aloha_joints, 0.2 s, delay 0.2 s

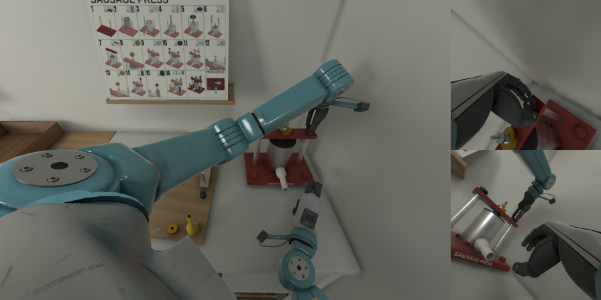R joints 26 -1 -66 84 -74 -48 97, 497 129 84, 77 34 -54, 55 6 83, 40, tips 15 19 124, 21 74 125, 4 74 125. L joints 69 15 -35 69 13 -95 48, 662 235 198, 0 0 -100, -88 -48 0, 37, tips 15 -21 124, 24 -73 126, 6 -73 125. Torso joints 350. Base. Head 47 42. Camera 110 61 552, 50 54 -67, 74 -68 0
[1.207, 0.264, -0.608, 1.203, 0.228, -1.659, 0.834, 0.39, 0.015, -0.021, 0.124, 0.024, -0.073, 0.126, 0.006, -0.073, 0.125, 0.454, -0.020, -1.150, 1.462, -1.293, -0.829, 1.699, 0.42, 0.015, 0.019, 0.124, 0.021, 0.074, 0.125, 0.004, 0.074, 0.125, 0.350, 0.000, 0.000, 0.000, 0.827, 0.739]

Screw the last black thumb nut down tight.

[1.207, 0.267, -0.611, 1.204, 0.239, -1.652, 0.810, 0.26, 0.015, -0.029, 0.124, 0.023, -0.063, 0.125, 0.006, -0.065, 0.125, 0.454, -0.019, -1.150, 1.463, -1.293, -0.829, 1.699, 0.42, 0.015, 0.019, 0.124, 0.021, 0.074, 0.125, 0.004, 0.074, 0.125, 0.350, 0.000, 0.000, 0.000, 0.826, 0.739]
